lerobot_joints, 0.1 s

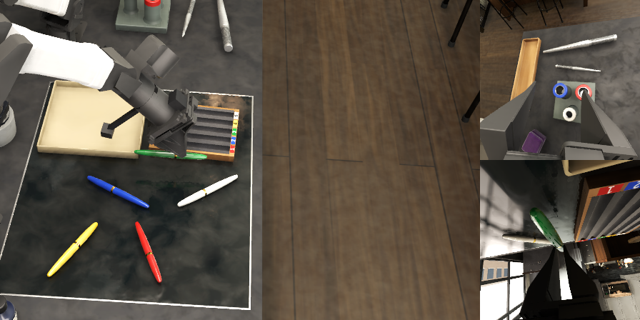R joints 47 13 113 18 116 32, 389 -28 54, 69 8 -72, -11 99 1, 12. L joints -72 -51 142 53 63 112, 230 450 168, 60 35 -72, 5 -91 -40, 75. Camera 552 -1096 1147, -3 70 -72, 99 12 8
{"right_j1.pos": 47.0, "right_j2.pos": 13.0, "right_j3.pos": 112.8, "right_j4.pos": 17.9, "right_j5.pos": 116.5, "right_j6.pos": 32.2, "right_grip.pos": 16, "left_j1.pos": -71.6, "left_j2.pos": -50.7, "left_j3.pos": 142.1, "left_j4.pos": 53.0, "left_j5.pos": 62.9, "left_j6.pos": 111.9, "left_grip.pos": 100}

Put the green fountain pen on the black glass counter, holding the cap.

{"right_j1.pos": 45.9, "right_j2.pos": 12.1, "right_j3.pos": 119.4, "right_j4.pos": 11.7, "right_j5.pos": 115.0, "right_j6.pos": 30.7, "right_grip.pos": 13, "left_j1.pos": -71.6, "left_j2.pos": -50.7, "left_j3.pos": 142.1, "left_j4.pos": 53.0, "left_j5.pos": 62.9, "left_j6.pos": 111.9, "left_grip.pos": 100}
